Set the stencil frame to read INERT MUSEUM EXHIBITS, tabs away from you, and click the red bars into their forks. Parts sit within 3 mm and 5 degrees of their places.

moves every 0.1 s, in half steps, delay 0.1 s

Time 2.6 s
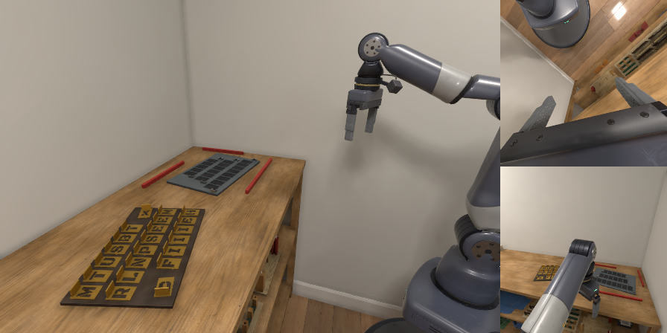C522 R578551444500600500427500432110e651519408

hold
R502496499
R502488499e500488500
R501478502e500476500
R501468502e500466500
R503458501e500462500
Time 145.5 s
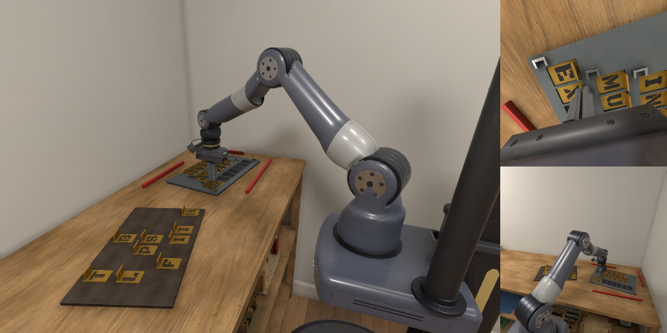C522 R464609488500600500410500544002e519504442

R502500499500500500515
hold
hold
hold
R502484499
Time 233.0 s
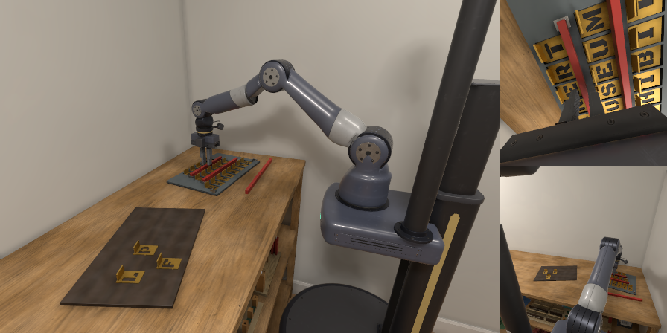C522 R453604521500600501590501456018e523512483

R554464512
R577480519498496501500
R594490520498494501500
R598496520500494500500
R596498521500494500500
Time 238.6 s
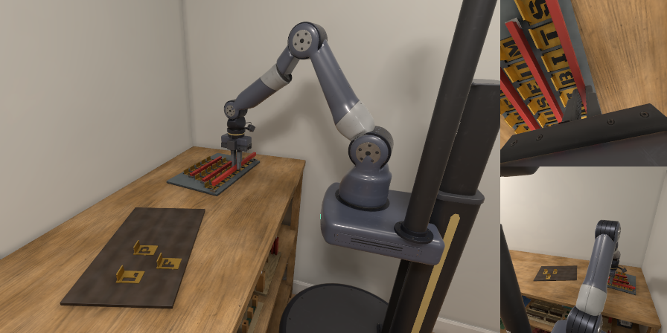C522 R486603504499600501590501456011e542487473

hold
hold
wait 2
R500512504506502513500
R499522507511502523500
R502520504509500518500
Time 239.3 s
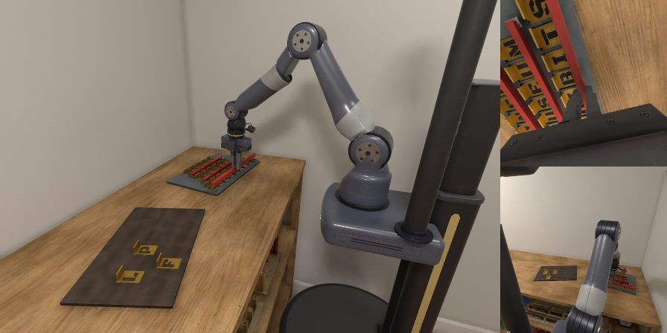C522 R485605505493600504589508456011e543487473

R503512501503500507500
R500508496
R499506494500500500500
R503506492
R504504494499500498500
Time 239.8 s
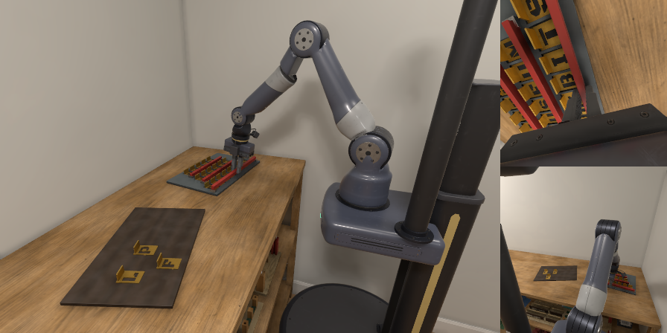C522 R485607505487599506589514456011e543487473

R504504498494500487500
R501504502489500477500
R501504502491500482500
hold
hold
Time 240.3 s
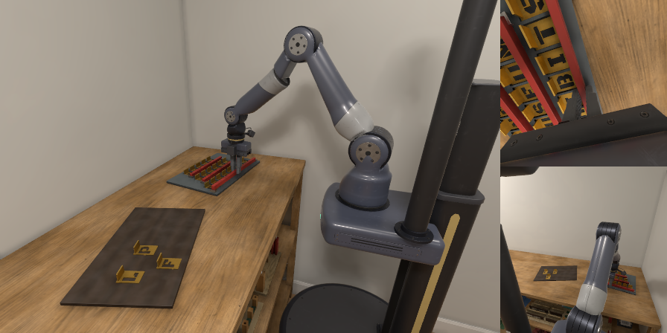C522 R485608504499600500590500456011e539490475

R502496499
R500488500502500499500
R500482500
R503480501
hold
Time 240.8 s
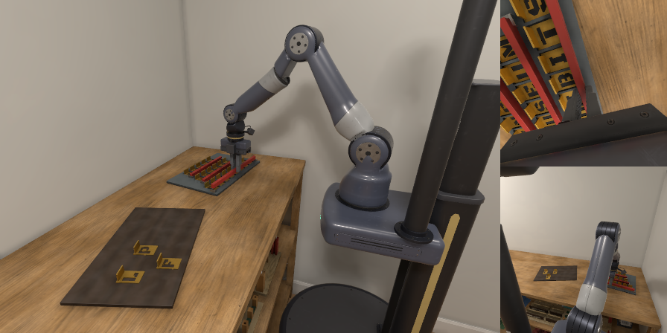C522 R485606504500600501590501456011e540489474

R503494501
hold
hold
R501504506507500514500
R502512513513500527500
R504514509510500522500
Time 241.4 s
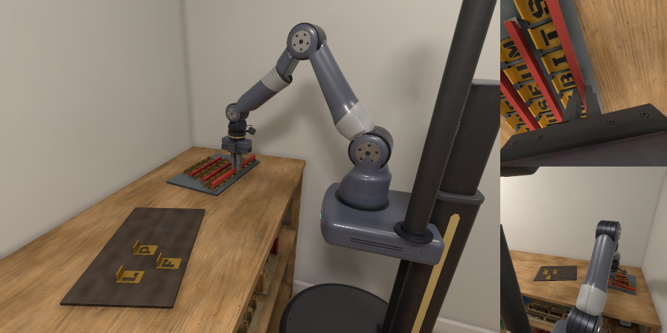C522 R485605505493600504589508456011e542488474

R501512502
R497508495
R496508491
R496508486
R496508486
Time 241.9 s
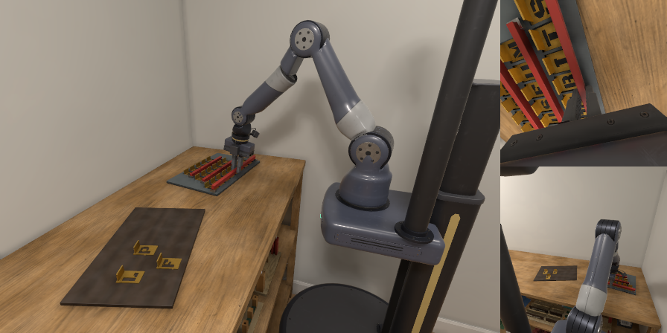C522 R485607505486599508589516457011e543486473

R499506489
R504508489
R507508492
R512508497
R512506501
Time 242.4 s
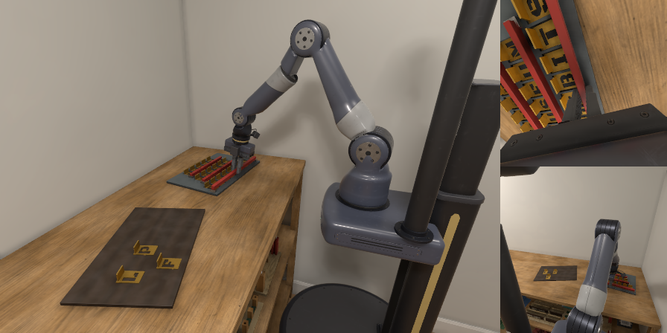C522 R485607505486599508588516456011e544486472

R510502506498500496500
R504504503494500487500
R499504498489500476500
R496504497492500484500
hold
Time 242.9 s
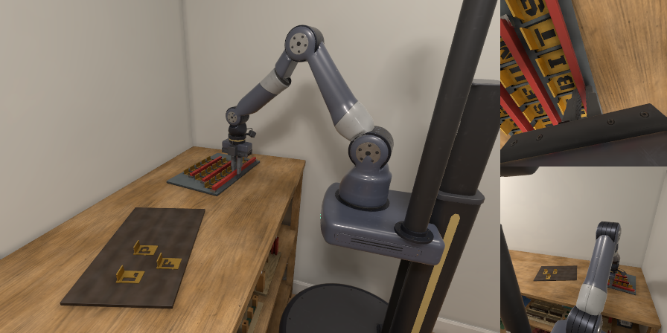C522 R485609505499600501590502456011e540490475

hold
R500504500
R500510500
R500516500
R500522500
R500526500
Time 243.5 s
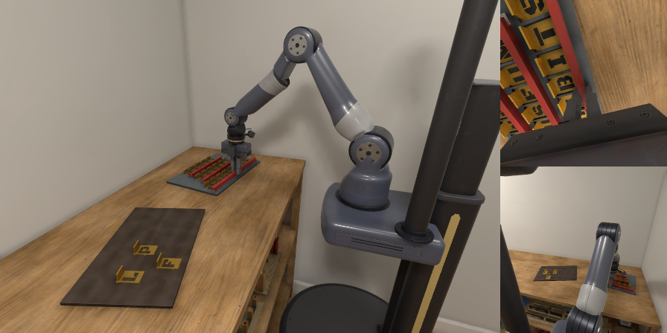C522 R486609505499600502590502456011e539490475

R498530501
hold
R498532501
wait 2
R500520500
R500510500
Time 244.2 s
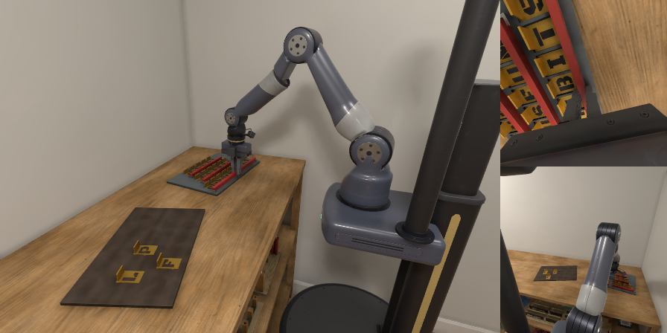C522 R486609505499600502590502456011e539491475

R500500500
R500494500
R500492500
hold
hold
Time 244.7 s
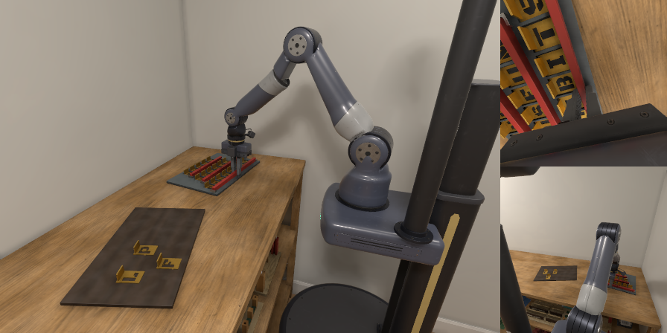C522 R486609505499600501590502456011e539490475

R498492501498500501510
R498492501498500501507
hold
hold
R504494498
R504480498
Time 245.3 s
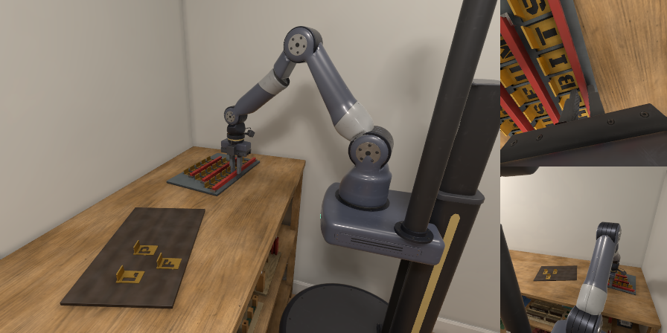C522 R485608505499600501590502456018e540490475

R502462499500500500540
R502448499500500500540
R500436513500500500540
R496428537500500500540
R493426556499500498540
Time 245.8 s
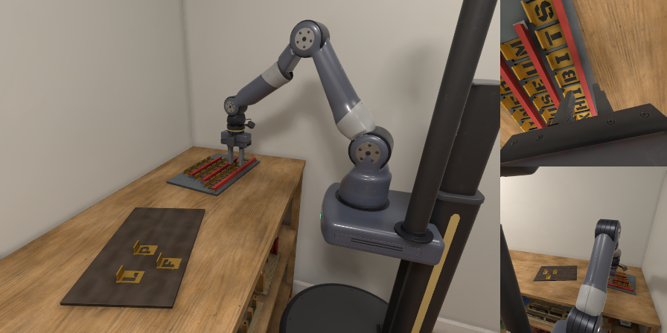C522 R485595507498600501590502456043e546485473

R493426561499500498540
R492426562499500498540
R491424560500500500540
R491426560500500500535
R493426559
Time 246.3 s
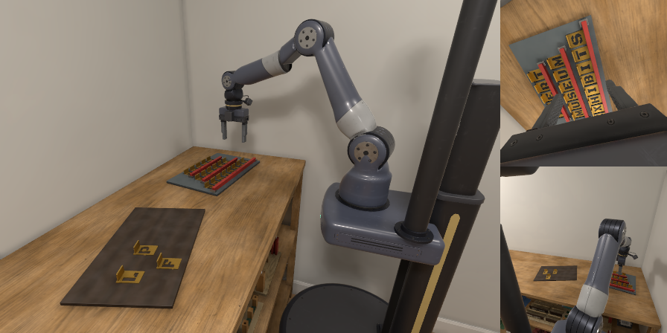C522 R482575523499600500590501456088e548486478

R494436552
R496452539
R498472523
R500488509
hold
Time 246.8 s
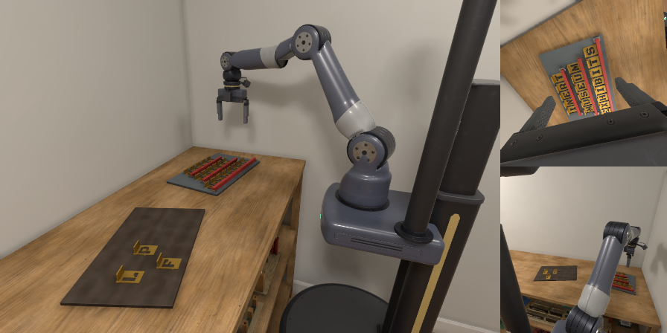C522 R481562534500600500590500456109e547488481

R502498499500500500500
hold
R502500499
hold
hold
hold
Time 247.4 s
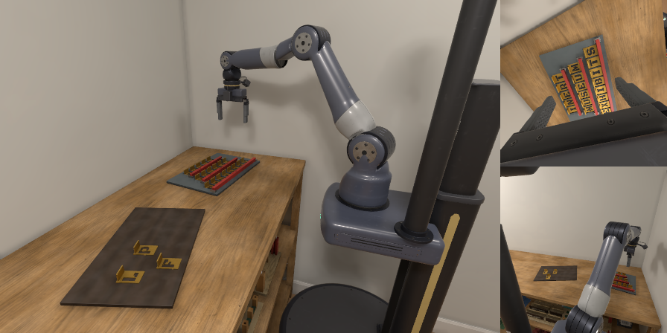C522 R481562534500600500590500456109e546488482

hold
hold
hold
hold
hold
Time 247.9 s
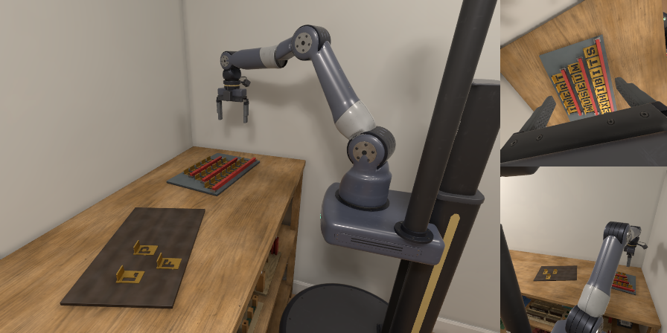C522 R481562534500600500590500456109e547488482

hold
hold
hold
hold
hold
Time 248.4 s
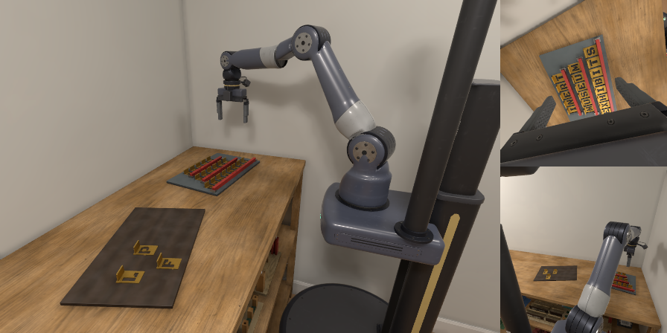C522 R481562534500600500590500456109e547488482

done
